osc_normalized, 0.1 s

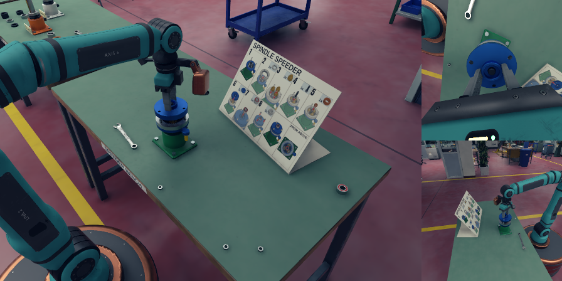R 515 113 181, 0 0 -100, 74 67 0, 43. Camera 118 -678 789, 43 61 -66, 82 -58 -1

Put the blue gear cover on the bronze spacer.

[0.000, 0.000, -0.032, 0.000, 0.000, 0.000, 0.39]
